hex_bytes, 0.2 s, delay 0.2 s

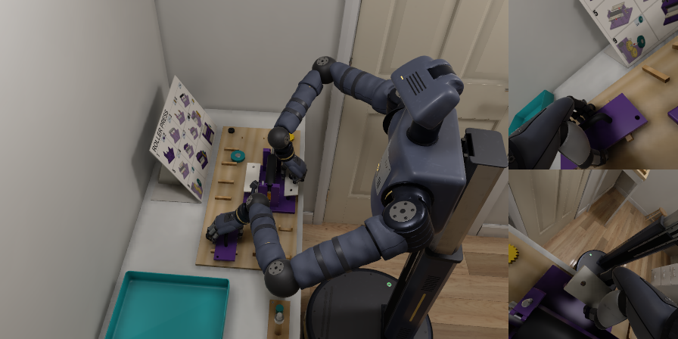R 120 1261 1124, -29 96 5, 95 29 -9, 14, tips 15 30 124, 24 61 125, 6 57 123, -10 42 55, -22 42 51. L -97 1311 915, 0 100 0, 100 0 -9, 66, tips 15 -7 124, 21 -88 125, 4 -88 125, -13 -88 121, -28 -84 109. Base. Camera 2147, 0 73 68, 100 0 0

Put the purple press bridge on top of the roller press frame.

8147E982F8FE75E81DFF5800800800800800800800800800800800800800800800800800800800800800781800800800800800800800800800800800800800800800800800800
